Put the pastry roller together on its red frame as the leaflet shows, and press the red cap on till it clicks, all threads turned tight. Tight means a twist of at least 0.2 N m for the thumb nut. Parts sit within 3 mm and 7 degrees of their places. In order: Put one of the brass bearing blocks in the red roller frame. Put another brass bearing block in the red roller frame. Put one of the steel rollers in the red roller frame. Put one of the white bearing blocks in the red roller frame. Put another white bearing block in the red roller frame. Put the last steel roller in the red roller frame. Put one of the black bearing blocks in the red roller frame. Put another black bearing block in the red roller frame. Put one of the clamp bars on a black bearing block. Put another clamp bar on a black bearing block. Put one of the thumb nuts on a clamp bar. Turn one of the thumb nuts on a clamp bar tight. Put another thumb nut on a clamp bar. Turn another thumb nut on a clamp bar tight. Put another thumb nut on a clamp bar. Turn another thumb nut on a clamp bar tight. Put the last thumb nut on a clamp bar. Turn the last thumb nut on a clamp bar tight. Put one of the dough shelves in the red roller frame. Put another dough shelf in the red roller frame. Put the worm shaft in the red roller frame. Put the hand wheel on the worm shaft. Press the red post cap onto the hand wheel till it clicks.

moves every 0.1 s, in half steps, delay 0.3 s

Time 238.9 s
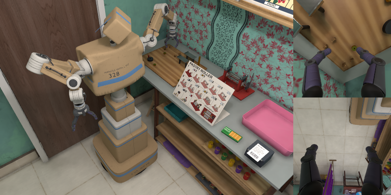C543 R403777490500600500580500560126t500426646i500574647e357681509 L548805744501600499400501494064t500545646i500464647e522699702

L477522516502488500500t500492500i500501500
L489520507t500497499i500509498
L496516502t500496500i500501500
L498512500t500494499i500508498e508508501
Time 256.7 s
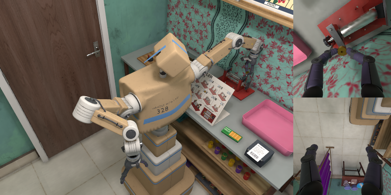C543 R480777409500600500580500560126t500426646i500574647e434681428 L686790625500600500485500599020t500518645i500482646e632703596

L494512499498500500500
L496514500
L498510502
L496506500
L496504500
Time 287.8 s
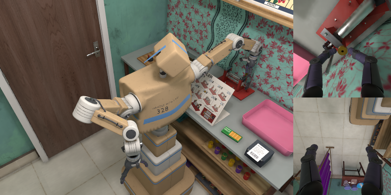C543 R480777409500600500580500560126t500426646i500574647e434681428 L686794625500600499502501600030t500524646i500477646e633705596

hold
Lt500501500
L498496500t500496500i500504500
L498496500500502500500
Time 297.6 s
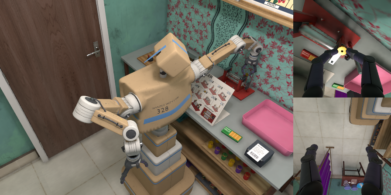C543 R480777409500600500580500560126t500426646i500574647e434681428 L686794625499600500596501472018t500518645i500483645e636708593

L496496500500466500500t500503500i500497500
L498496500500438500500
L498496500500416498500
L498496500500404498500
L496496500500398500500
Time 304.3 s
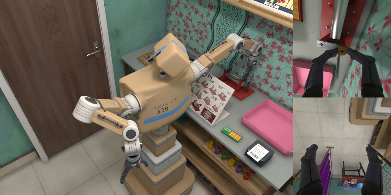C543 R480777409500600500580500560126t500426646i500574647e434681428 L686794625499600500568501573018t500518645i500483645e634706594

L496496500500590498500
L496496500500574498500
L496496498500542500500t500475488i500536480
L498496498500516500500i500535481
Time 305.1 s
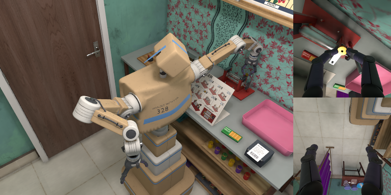C543 R480777409500600500580500560126t500426646i500574647e434682428 L686794625499600501595501469018t500518645i500483645e636708592

L496496500498488500500t500501500i500499500
L498496500500464500500t500503500i500497500
L498496500500438500500t500503500i500497500
L498496500500414500500
L496498502500400500500
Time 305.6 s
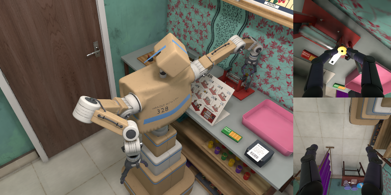C543 R480777409500600500580500560126t500426646i500574647e434682428 L686794625499600500597501474022t500520645i500481646e635708593

L496498500500396500500i500499500
L496496500502396500500t500501500i500498500
L498496502502396500500t500502500
L498496500502396500500
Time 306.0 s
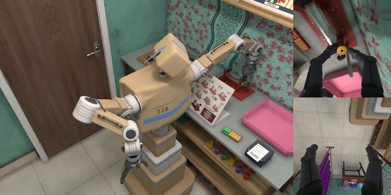C543 R480777409500600500580500560126t500426646i500574647e434681428 L686794625499600499592501538027t500522645i500479646e634706594

L496496500500396500500
L496496500500400500500i500499501
L496496502500410500500t500500501
L496498502500426500500
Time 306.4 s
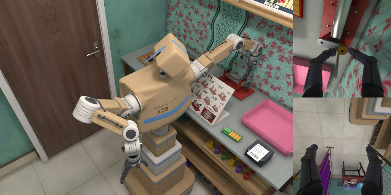C543 R480777409500600500580500560126t500426646i500574647e434681428 L686794625499600499547501588030t500524645i500477646e633706595

L498496500500458500500
L498496500
L496496500500498500500
hold
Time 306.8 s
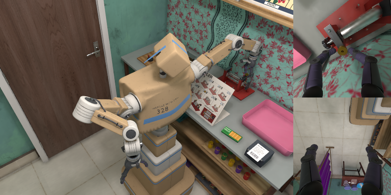C543 R480777409500600500580500560126t500426646i500574647e434681428 L686794625500600499478501598032t500524646i500476647e633707597

hold
L498496500500504500500t500494500i500506500
L498496500500506500500
L498498502500506500500t500494500i500506500
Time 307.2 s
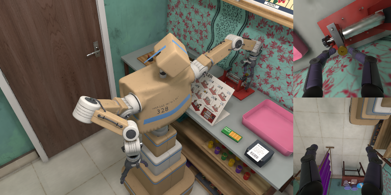C543 R480777409500600500580500560126t500426646i500574647e434681428 L686794625500600499475501597032t500524646i500476647e633707597

L496498500500510500500t500500499i500506499
L496498500500536500500t500492497i500511496
L498496500500566500500t500478490i500529486
L498496502500590498500t500466482i500542472
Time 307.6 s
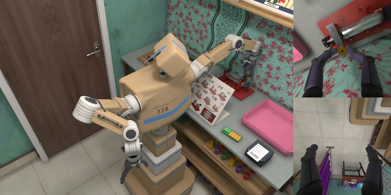C543 R480777409500600500580500560126t500426646i500574647e434681428 L686794625500600499478501598023t500520647i500481647e633707597

L498496500500606498500t500464479i500546468
L498494500500614500500
L498494498500612500500t500466480
L498494498500600500500
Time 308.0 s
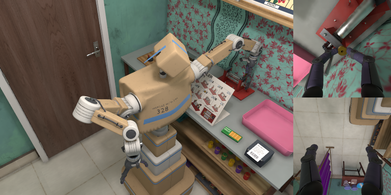C543 R480777409500600500580500560126t500426646i500574647e434681428 L686794625499600499521501598019t500518646i500483646e633706596

L496494498500582498500i500546468
L496494498498548498500
L496494498498516500500
hold
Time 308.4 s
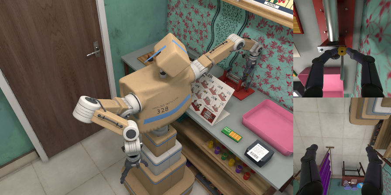C543 R480777409500600500580500560126t500426646i500574647e434682428 L686794625498600500585501553018t500517645i500483646e634706594

hold
L496494498500534498500
L496494498500570500500
L496494498500586500500
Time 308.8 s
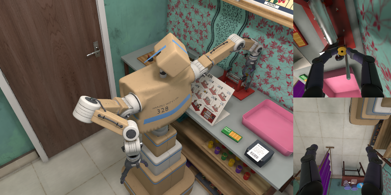C543 R480777409500600500580500560126t500426646i500574647e434682428 L686794625499600500594501533018t500518645i500483646e634706594

L496494498500580500500
L496494498500552500500
hold
L496494498498502498500
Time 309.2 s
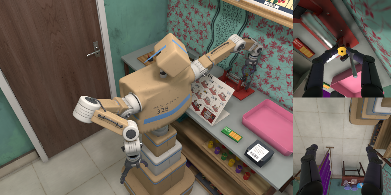C543 R480777409500600500580500560126t500426646i500574647e434682428 L686794625499600501600501492018t500517645i500483646e635706593

hold
hold
L496494498500496500500t500474487i500537478
L496494498500494500500t500491497i500514495
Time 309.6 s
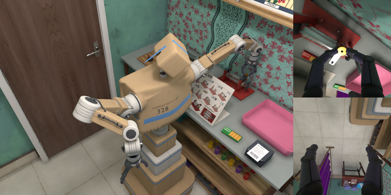C543 R480777409500600500580500560126t500426646i500574647e434682428 L686794625499600501595501469018t500517645i500483646e635707592

L496494498500494500500t500501500i500499500
L496494498500488500500t500503500i500497500
L498496500500466500500t500504500i500496500
L498496502500438500500
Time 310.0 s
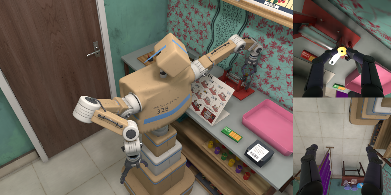C543 R480777409500600500580500560126t500426646i500574647e434682428 L686794625499600501596501470020t500518646i500482646e635707592

L498498502500416500500i500497500
L498498502500404498500t500501500
L496496500500398498500t500501500
L496496500500398500500t500501500i500499500
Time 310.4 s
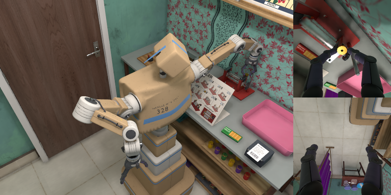C543 R480777409500600500580500560126t500426646i500574647e434681428 L686794625499600500600501502028t500523646i500478646e634706593

L498496500500398500500t500501500
L498496502500400500500
L496496502500400500500
L496498500500402500500e502500500
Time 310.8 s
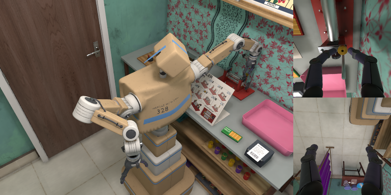C543 R480777409500600500580500560126t500426646i500574647e434681428 L686794625499600499577501564030t500524646i500477646e633705595

L496498500500410502500
L496496500500426502500
L498496500500456500500
hold
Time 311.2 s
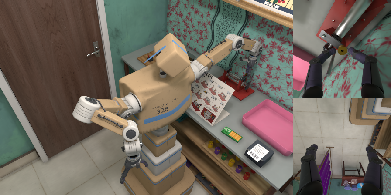C543 R480777409500600500580500560126t500426646i500574647e434681428 L686794625500600499513501599031t500524646i500476646e633706596

hold
hold
L496496500500502500500t500490500i500505500
L496496500500504500500
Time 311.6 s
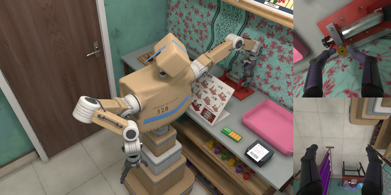C543 R480777409500600500580500560126t500426646i500574647e434681428 L686794625500600499478501598031t500524646i500476646e633706596

L498496500500506500500t500498500i500505500
L498498498500510500500t500498499i500501500
L498498498500532498500t500485494i500520492
L498496500500558498500t500471486i500536480
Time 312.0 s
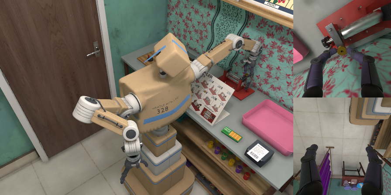C543 R480777409500600500580500560126t500426646i500574647e434681428 L686794625500600499481501598024t500520647i500479647e633706596

L498496500500582500500t500463478i500546469
L496496500500592500500t500465479i500544470
L496494498498586500500t500468483i500541475
L496494498498570500500t500466480i500544470
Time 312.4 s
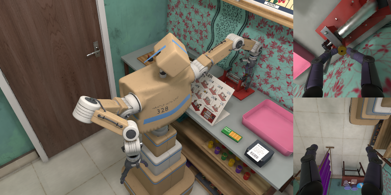C543 R480777409500600500580500560126t500426646i500574647e434681428 L686794625500600500511500599019t500518646i500483645e633706596

L496494498500542500500
L496494498500516500500
hold
hold
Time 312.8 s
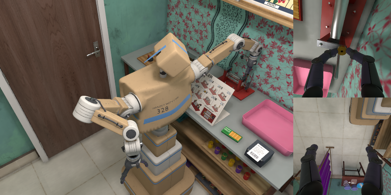C543 R480777409500600500580500560126t500426646i500574647e434681428 L686794625499600500565501576018t500517645i500483645e634706594

L496494500500526500500
L496494500500554500500
L496494500500564500500
L496494500500562500500
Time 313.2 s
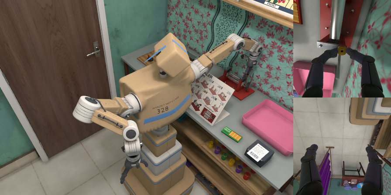C543 R480777409500600500580500560126t500426646i500574647e434681428 L686794625499600500571501570018t500517645i500483645e634706594

L496494500500540500500
hold
hold
L496496500498520498500
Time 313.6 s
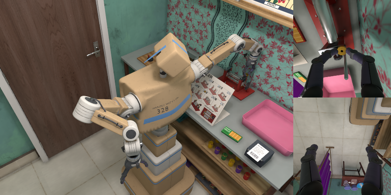C543 R480777409500600500580500560126t500426646i500574647e434681428 L686794625499600500593501537018t500517645i500483645e635706593

L496496500498538498500
L496494500500530500500
hold
hold
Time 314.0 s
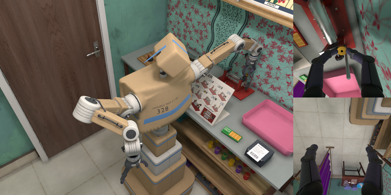C543 R480777409500600500580500560126t500426646i500574647e434681428 L686794625499600500597501524018t500517645i500483645e634706593

Lt500474487i500536480
Lt500491496i500514495
Lt500501500i500499500
L496496500t500503500i500497500
Lt500504500i500495500
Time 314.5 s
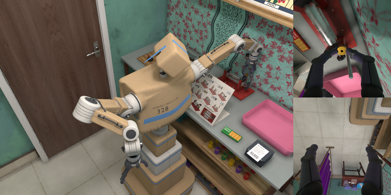C543 R480777409500600500580500560126t500426646i500574647e434681428 L686794625499600500598501520019t500517645i500482645e635706593

Lt500507500i500492500
Lt500507500
Lt500504500
L496494500
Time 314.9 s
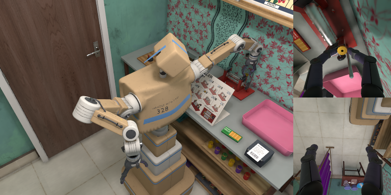C543 R480777409500600500580500560126t500426646i500574647e434681428 L686794625499600500598501519030t500523646i500477646e635706593

L496476500i500500501
L498460502
L498454500
L496460500
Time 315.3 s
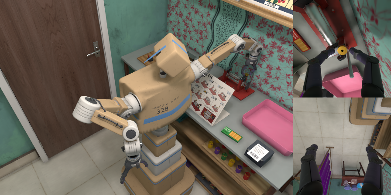C543 R480777409500600500580500560126t500426646i500574647e434681428 L686794625499600500598501519038t500527646i500473646e635706593

L496476502
hold
L498496500
hold
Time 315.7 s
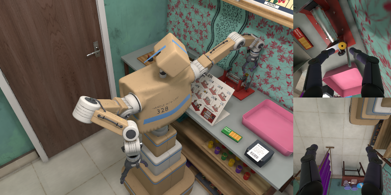C543 R480777409500600500580500560126t500426646i500574647e434681428 L686785625499600500598501519038t500527646i500473647e633702593

hold
B496498500
B489495500
B481492500
B473489500
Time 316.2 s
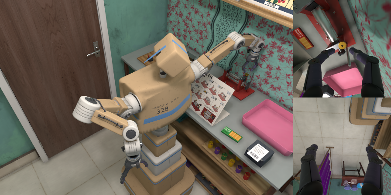C543 R480777409500600500580500560126t500426646i500574647e434681428 L686785625499600500598501519038t500527646i500473647e633702593

B466485500
B460482500
B453480500
B447478500
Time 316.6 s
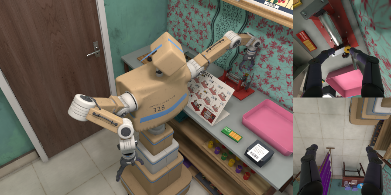C543 R471777414500600500580500560126t500426646i500574647e422681435 L677785630499600500598501519038t500527646i500473647e622701599

B443476500
B438474500
B436473499
B434472499
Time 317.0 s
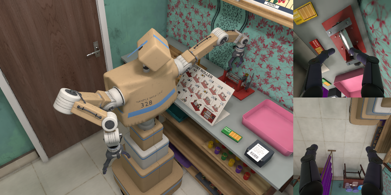C543 R451777425500600500580500560126t500426646i500574647e401681446 L657785641499600500598501519038t500527646i500473647e601701611

B435472500
B435472500
B436473500
B440474500
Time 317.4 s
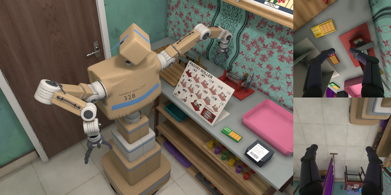C543 R428777439500600500580500560126t500426646i500574647e382681458 L635785654499600500598501519038t500527646i500473647e581701622

B445476500
B448478500
B453480500
B460483500
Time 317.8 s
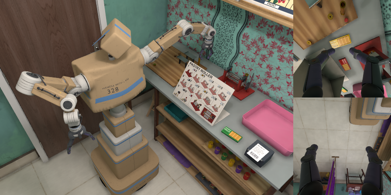C543 R402777453500600500580500560126t500426646i500574647e357681472 L609785669499600500598501519038t500527646i500473647e556702636

B466486500
B475489500
B482492500
B491496500
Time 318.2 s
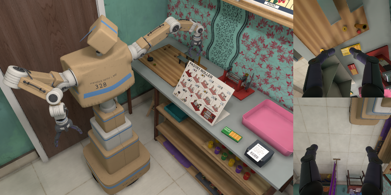C543 R383777464500600500580500560126t500426646i500574647e338681483 L590785680499600500598501519038t500527646i500473647e537702647

hold
hold
hold
hold
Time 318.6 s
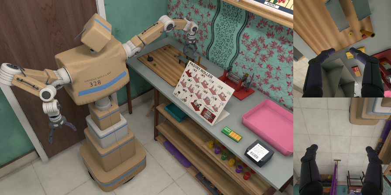C543 R375777469500600500580500560126t500426646i500574647e330681487 L582785684499600500598501519038t500527646i500473647e529702652

hold
hold
hold
hold
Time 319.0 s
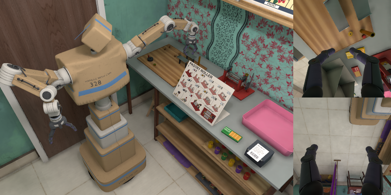C543 R376777468500600500580500560126t500426646i500574647e330681487 L582785684499600500598501519038t500527646i500473647e529702651

L477504506500480500500
L453512514500458500500
L424520524500430498500
L401528530502408498500
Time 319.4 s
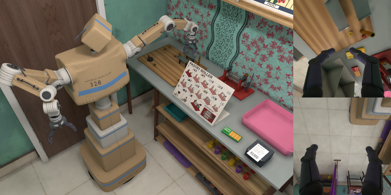C543 R376777468500600500580500560126t500426646i500574647e330681487 L582785684499600500598501521038t500527646i500473647e528701652

L389534535502396500500
L387534535500392502500
L385536535500390502500
L385536537500388500500e450490542
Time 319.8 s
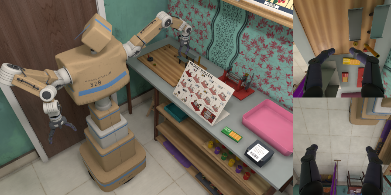C543 R376777468500600500580500560126t500426646i500574647e330681487 L565791689500600500571500570038t500527646i500473647e521692656

L385536537502388500500
L387536535500390502500
L389534533500394500500
L395532532500402500500
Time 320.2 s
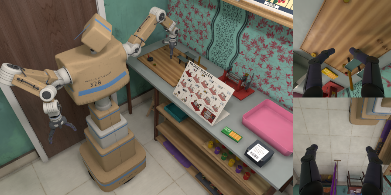C543 R376777468500600500580500560126t500426646i500574647e330681487 L541800697500600500496500600038t500527646i500473647e509690665

L413530527500420502500
L440528519500442502500
L463526511502462500500
L479522506502482500500
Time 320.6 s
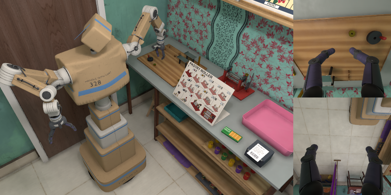C543 R376777468500600500580500560126t500426646i500574647e330681487 L520807703501600500434501575038t500527646i500473647e499691673

L490518503
L498516500500498500500
L500510500
L500506500
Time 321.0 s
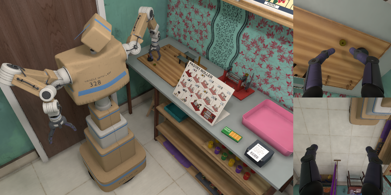C543 R375777468500600500580500560126t500426646i500574647e330681487 L511814707500600500414500551038t500527646i500473647e494696679

hold
L498498500
hold
hold
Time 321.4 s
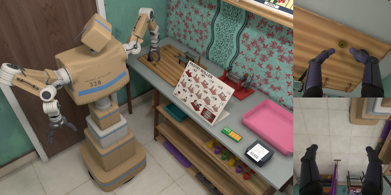C543 R376777468500600500580500560126t500426646i500574647e330681487 L511816706500600500414500550038t500527646i500473647e494697679

hold
hold
L498498502
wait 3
L500516500
L500532500
